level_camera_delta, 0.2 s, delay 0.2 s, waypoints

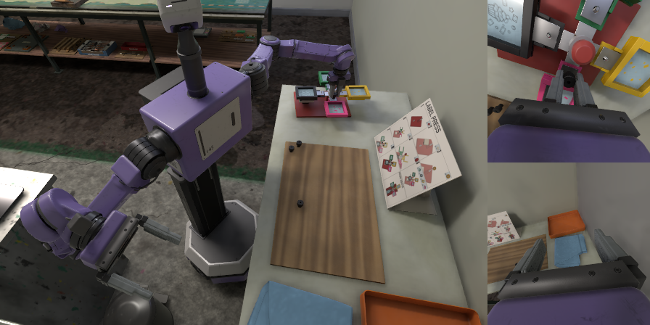R -176 490 171, 88 36 -31, -32 -3 -95, 94. L 413 872 1144, 0 100 0, 99 0 13, 23. Base. Camera 986, -4 77 63, 100 5 0

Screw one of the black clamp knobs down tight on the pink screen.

R500500500 L500504500500501500477 B500500500
